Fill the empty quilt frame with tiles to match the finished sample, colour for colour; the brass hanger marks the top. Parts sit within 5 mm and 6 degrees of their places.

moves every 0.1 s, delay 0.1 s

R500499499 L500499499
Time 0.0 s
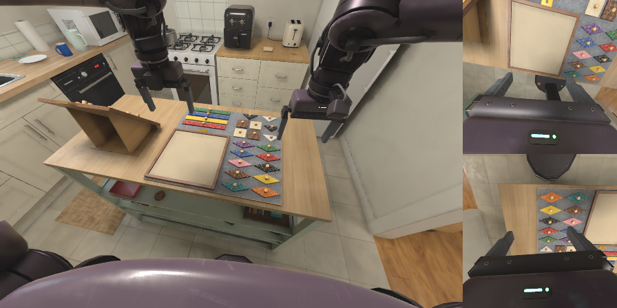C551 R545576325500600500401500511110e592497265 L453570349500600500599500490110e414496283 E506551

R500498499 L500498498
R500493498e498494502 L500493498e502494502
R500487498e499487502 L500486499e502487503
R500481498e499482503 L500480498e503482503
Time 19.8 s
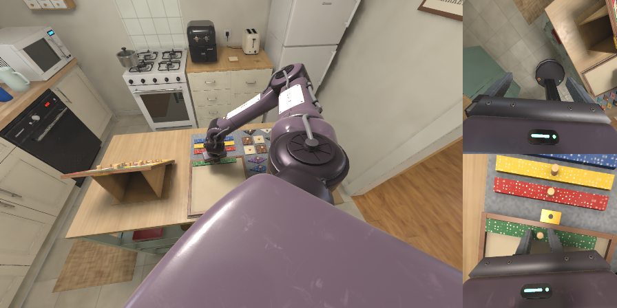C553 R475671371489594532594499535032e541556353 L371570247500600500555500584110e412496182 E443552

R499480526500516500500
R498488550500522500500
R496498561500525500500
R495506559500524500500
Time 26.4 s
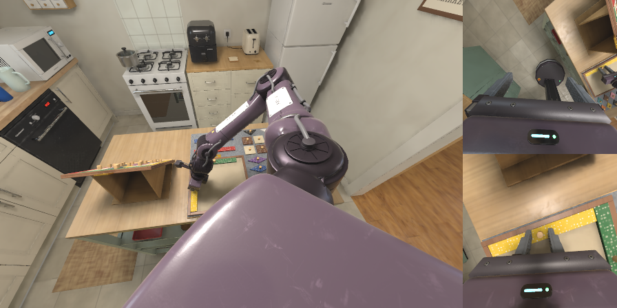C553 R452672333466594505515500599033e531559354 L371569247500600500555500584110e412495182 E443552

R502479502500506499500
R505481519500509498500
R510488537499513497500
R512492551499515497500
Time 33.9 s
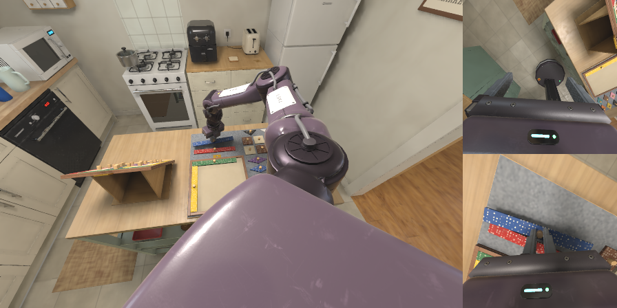C553 R472666402489598515581500559013e531558354 L372570246500600500555500584110e412496181 E443552

R505490452500502499500
R506493445500502499500
R507494443e518494497
R509495443500502500500
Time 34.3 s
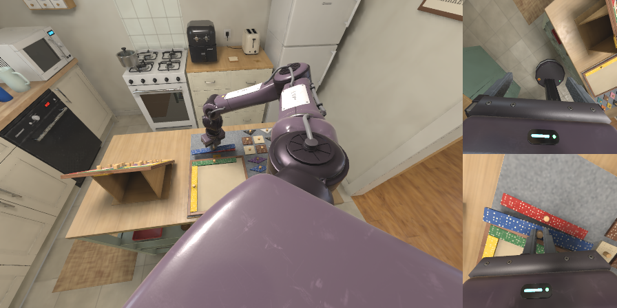C553 R474662381490598515582499557013e542555353 L371569246500600500555500584110e412495181 E443552

R510496443
R511498443499502499500
R511498443
R512499443500502499500
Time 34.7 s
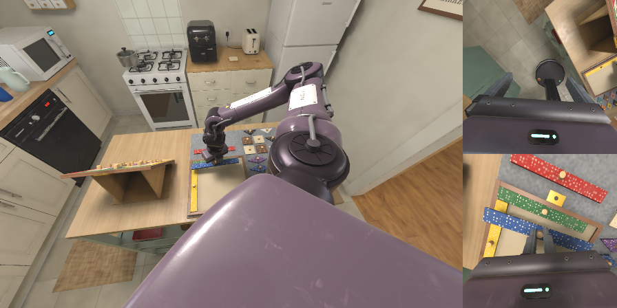C553 R478660357491598516584499555013e549554351 L371569247500600500555500584110e412495182 E443552

R513502443
R513503444500501500500
R515504444500502500500
R516504445500502499500
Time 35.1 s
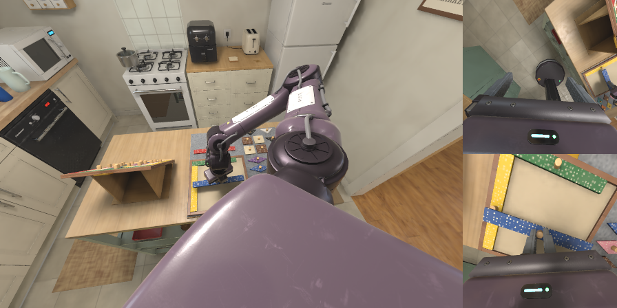C553 R484661332492598516585498553013e549556351 L371569247500600500555500584110e412495182 E443552

R515504451499501499500e475507506
R512506461499501500500
R507512476500501500500
R505516488
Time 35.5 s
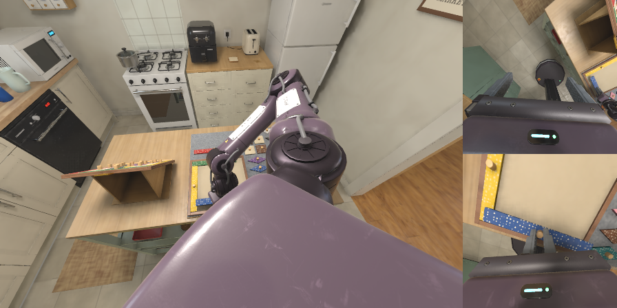C553 R489664313493598516586498551013e540560353 L371570247500600500555500584110e412496182 E443552

R502511496
hold
R501499499
hold
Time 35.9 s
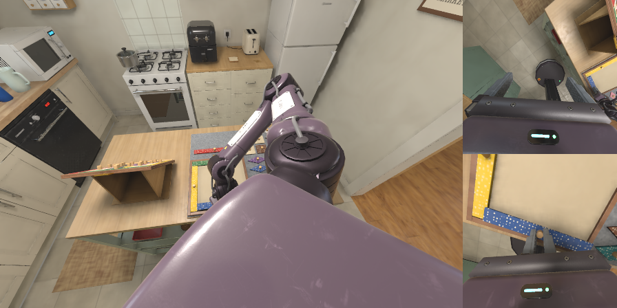C553 R490668311493599516586498551013e537563353 L371570247500600500555500584110e412496182 E443552

hold
R500501499
R500503500
R501504500
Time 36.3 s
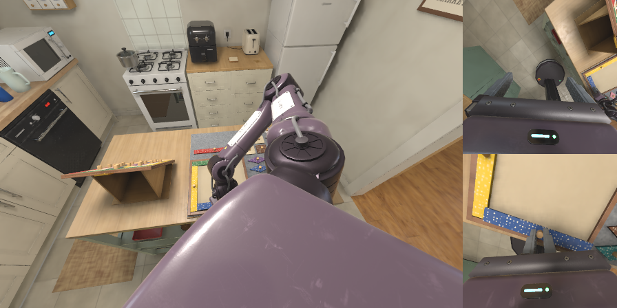C553 R490669311493598516586498551013e536563353 L371570247500600500555500584110e412496182 E443552

R501504499
R499503498
R498501498
R499501499
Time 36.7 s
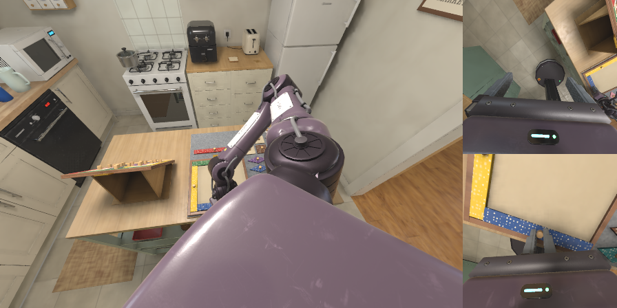C553 R489671311493598516586498551013e536564353 L371570247500600500555500584110e412496182 E443552

R500503499500500501500
R501503498500500502500
R502502497500500502500
R502501497
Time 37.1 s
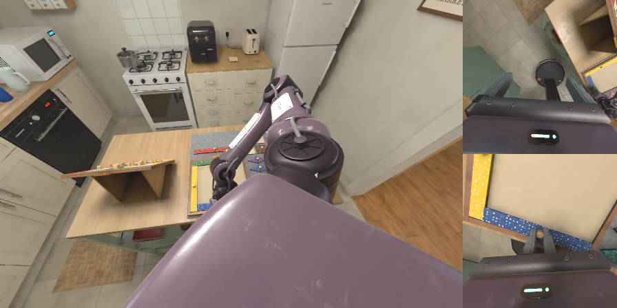C553 R489672311491598516586499551013e536564353 L371570247500600500555500584110e412496182 E443552

hold
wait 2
R501499498500500500519
hold
hold
